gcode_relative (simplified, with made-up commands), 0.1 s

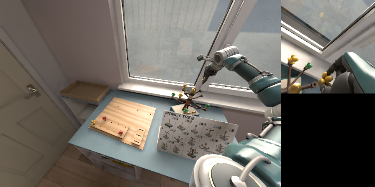R 391 -720 1265, -3 -2 -100, 59 -81 -1, 11, tips 16 29 124, 15 64 125, 7 45 63, -10 43 56, -22 42 51. Base. Head -30 40. Camera 125 -50 1615, 66 -38 -64, -50 -87 0

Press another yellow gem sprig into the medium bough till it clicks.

G91 G1 X-3.9 Y-12.5 Z-18.0 A0.1 B-0.2 C-1.9 S0.0
M100 (thumb) -0.2 1.5 -1.0
